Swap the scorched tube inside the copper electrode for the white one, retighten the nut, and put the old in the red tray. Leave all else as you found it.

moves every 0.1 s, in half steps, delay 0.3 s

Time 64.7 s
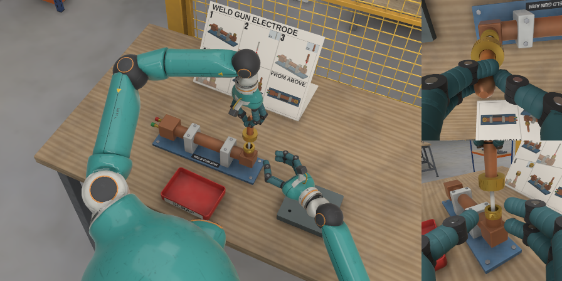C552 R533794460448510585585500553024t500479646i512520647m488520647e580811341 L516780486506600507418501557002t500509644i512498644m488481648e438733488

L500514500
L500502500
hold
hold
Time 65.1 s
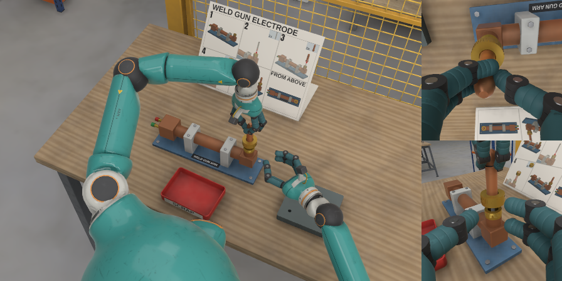C552 R533794460448510585585500553024t500479646i512520647m488520647e580811341 L515788486506600507418501557002t500509644i512498644m488481648e438736489

L500502500
L500506500
L498508499
L498508499
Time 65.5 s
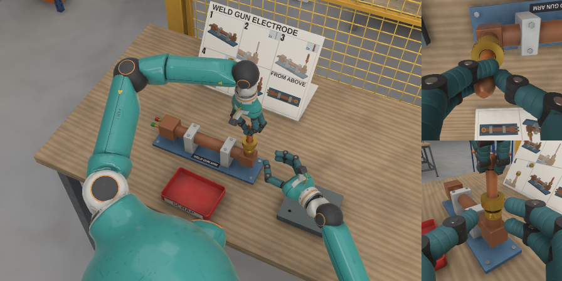C552 R533794460448510585585500553024t500479646i512520647m488520647e580811341 L515788486506600507418501557002t500509644i512498644m488481648e438736489

L500510500
L500510500
L501508498
L500508500
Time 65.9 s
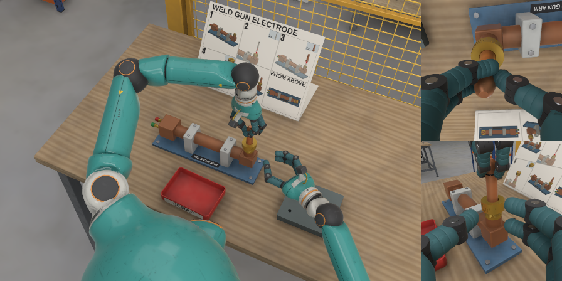C552 R533794460448510585585500553024t500479646i512520647m488520647e580811341 L515791486506600507418501557002t500509644i512498644m488481648e438737489

L500508500
hold
hold
L500498500
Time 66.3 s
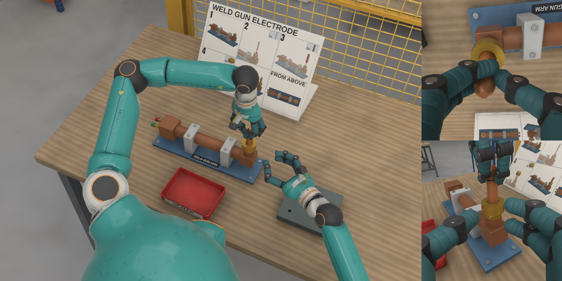C552 R533794460448510585585500553024t500479646i512520647m488520647e580811341 L515793486506600507418501557002t500509644i512499643m488481647e438738489

Lt500486494i500492504m500526487
hold
hold
L500498500m500528486
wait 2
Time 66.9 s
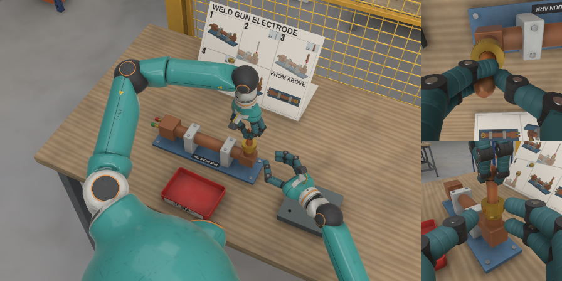C552 R533794460448510585585500553024t500479646i512520647m488520647e580811341 L515793486506600507418501557002t500509644i512498644m488481647e438738489

hold
Lt500487494i500493503m500525489
L500502500t500494497i500497501m500513495
L501504498t500501500i500499500m500500501
Lt500502500i500498500m500498500
Lt500503500i500496501m500497500
L502504501499500502500t500503500i500495501m500497499
L502504501t500510500i500483502m500493499
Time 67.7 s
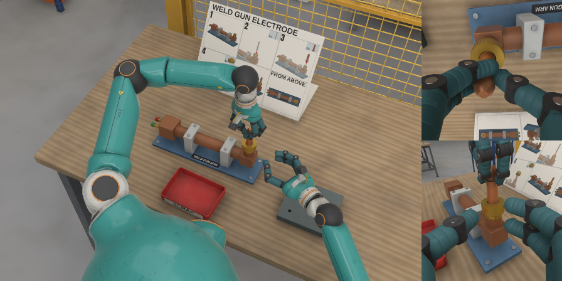C552 R533794460448510585585500553024t500479646i512520647m488520647e580810341 L515793486506600507418501557003t500510644i512498643m488480648e438738489

L502504501497500501500t500518501i500473503m500485499
L503506499496500503500t500518501i500471502m500488499
L504508500496500503500i500476501m500494500
L504510500496500503500i500491500m500501499
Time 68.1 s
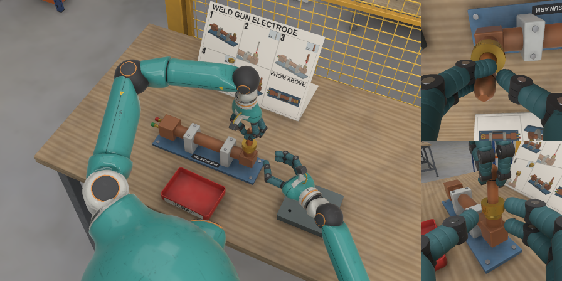C552 R533794460448510585585500553024t500479646i512520647m488520647e580811341 L515793486505600506418501557012t500514645i512494644m488477647e438739489

L502510501496500503500i500499500m500503500
L502510501498500504500
L503512499498500504500i500503500
L504512500496500503500
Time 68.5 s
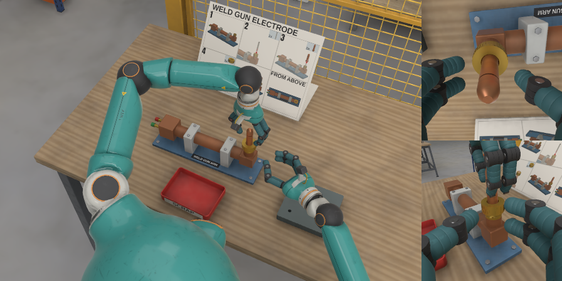C552 R533794460448510585585500553024t500479646i512520647m488520647e580811341 L516795486503600503418501557049t500532646i512465646m488467647e440740489

L504512500496500503500
L502510501
L500510500
L500512500
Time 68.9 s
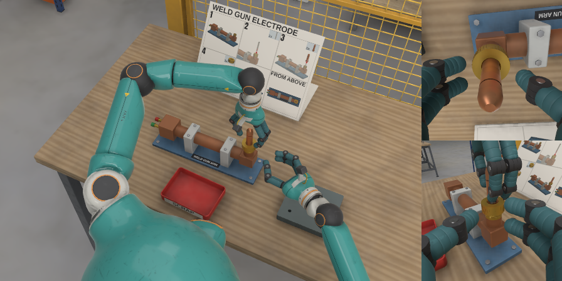C552 R533794460448510585585500553024t500479646i512520647m488520647e580811341 L517798486501600501418500557047t500532646i512468646m488469647e442741489

L500514500
L500514500
L500516500
L500518500
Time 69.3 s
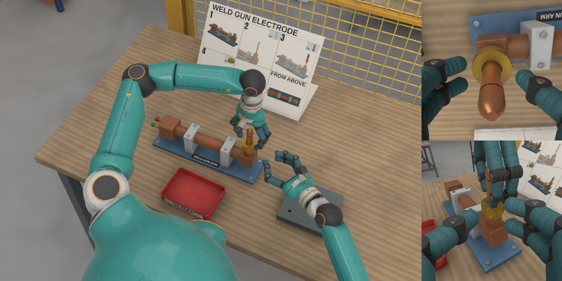C552 R533794460448510585585500553024t500479646i512520647m488520647e580811341 L517801486500600500418500557047t500532646i512468646m488469647e443743490

L500518500
L501514498
L501508498
hold
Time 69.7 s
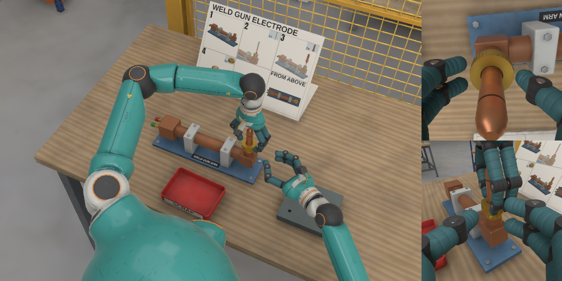C552 R533794460448510585585500553024t500479646i512520647m488520647e580811341 L517804486500600501418500557047t500532646i512468646m488469647e443744490

hold
L497502501499502502500t500496500i500504500m500504500
Lt500495500m500505500
L499502502498504499500t500495500i500504500m500505500
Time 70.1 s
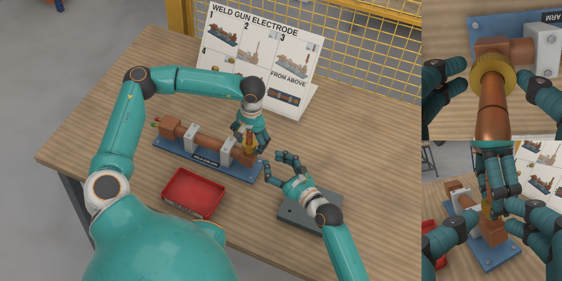C552 R533794460448510585585500553024t500479646i512520647m488520647e580811341 L517806485500600501418500557047t500532646i512468646m488469647e443745490

L500500500498512499500t500495500i500504500m500505500
L500500500500544500500t500500499i500504501m500501500
L500500500500580500500t500501500i500504501
L500500500501600498500t500493498i500503499m500505498
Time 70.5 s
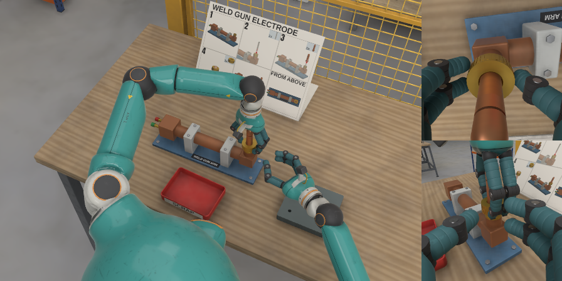C552 R533794460448510585585500553024t500479646i512520647m488520647e580811341 L517806486500600499421500561039t500528646i512472646m488472647e442745490

L502500501501608498500t500481494i500510496m500514496
L502500501500610500500t500471489i500518494m500521494
L503500499500610500500t500476492i500515495m500517495
L501498498501608498500t500478493i500514496e500500500
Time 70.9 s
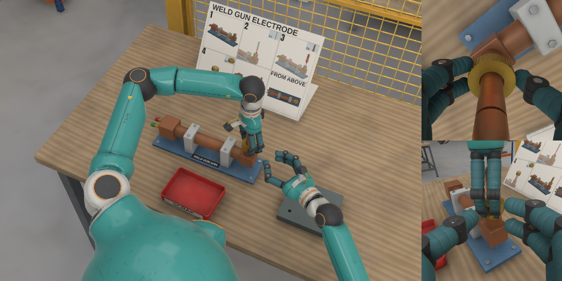C552 R533794460448510585585500553024t500479646i512520647m488520647e580811341 L517806486500600500479500598036t500528645i512474646m488474646e442747490

L502498496501608498500t500476491i500516495m500518494
L502498496500610500500t500474490i500517494m500519494
L502498496500610500500i500518494m500520494
L500498496500608500500i500517494m500519494
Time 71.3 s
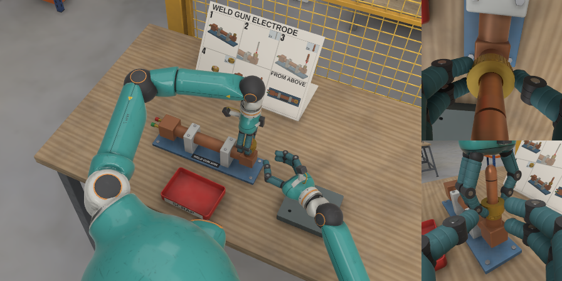C552 R533794460448510585585500553024t500479646i512520647m488520647e580811341 L517806486500600500549500587035t500527645i512475646m488474646e443748491

L500498496498610499500
L500498496498610499500
L498498495501610498500e497498501
L498498495501610498500t500475491i500516495
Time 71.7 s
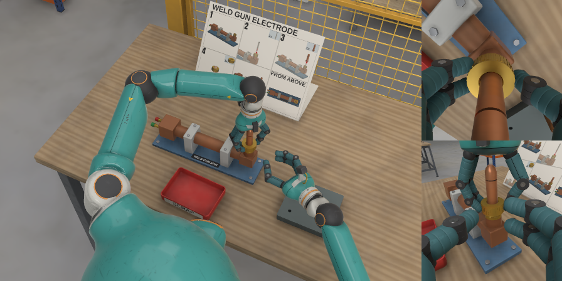C552 R533794460448510585585500553024t500479646i512520647m488520647e580811341 L517806486499600501598500522034t500527645i512475646m488475646e443750491

L497498496500608500500
L497498496500608500500
L497498496498610499500
L497498496498610499500t500476491m500518495
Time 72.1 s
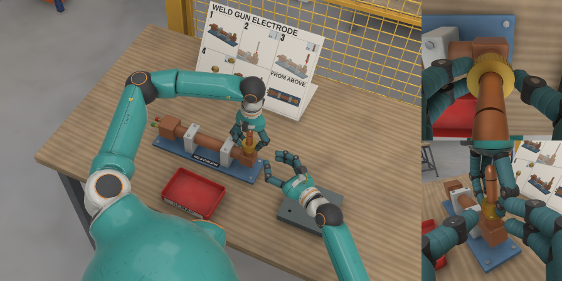C552 R533794460448510585585500553024t500479646i512520647m488520647e580811341 L517806486500600501582500442034t500526645i512475646m488475646e443751491

L496498498500608500500
L496498498500610500500
L496498498498610499500e496498500
L496498500498608499500
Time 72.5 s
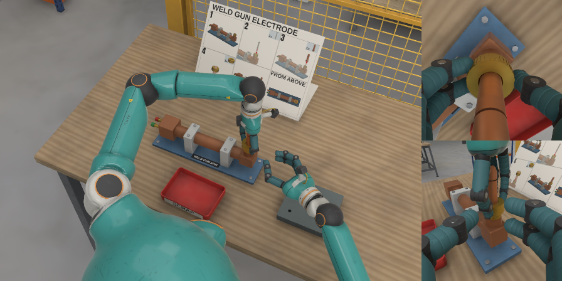C552 R533794460448510585585500553024t500479646i512520647m488520647e580811341 L517806486500600500513500401034t500526645i512475646m488474646e443752491

L497498501500608500500
L497498501500610500500
L497498501500602500500t500480493i500514496m500516496
L497498501500562500500t500482494i500512496m500514496
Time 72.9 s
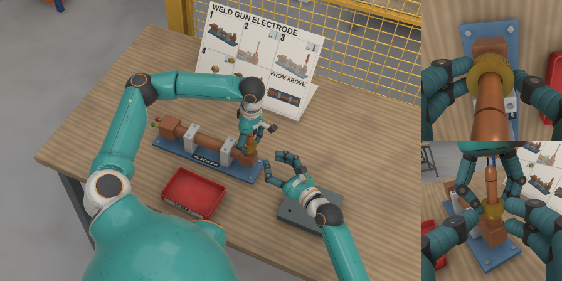C552 R533794460448510585585500553024t500479646i512520647m488520647e580810341 L517807485500600500428500431035t500526645i512475646m488474646e443753491

L499498502500522500500t500481494i500513496m500516496
Lt500484495i500511497m500513497
Lt500482494i500513496m500515496
Lt500485495i500511497m500512497
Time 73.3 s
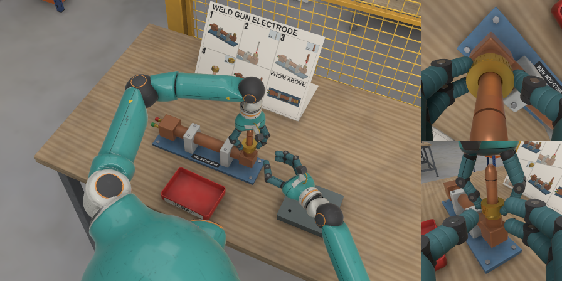C552 R533794460448510585585500553024t500479646i512520647m488520647e580811341 L517807485500600500404500473035t500526645i512474646m488474646e443754491

Lt500495499i500504499m500504499
L500498500500498500500t500501500i500499500m500499500
L500498500500496500500t500502500i500498500m500498500
L500498500500488500500t500503500i500497500m500497500
L500498500499454502500t500503500i500497500m500497500
L500500500499418502500
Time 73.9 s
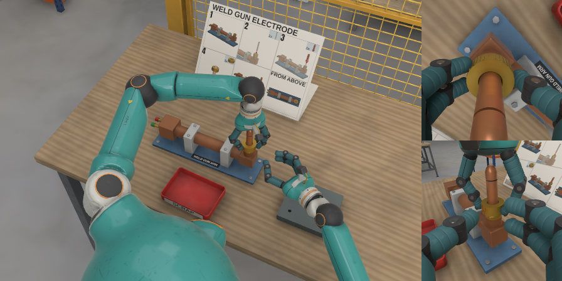C552 R533794460448510585585500553024t500479646i512520647m488520647e580810341 L517806485500600500404500473038t500528646i512473646m488473647e443754491

L501500498500400500500
L501500498500394500500t500501500i500499500e497490501
L500500500500392500500i500499500
L500500500500392500500
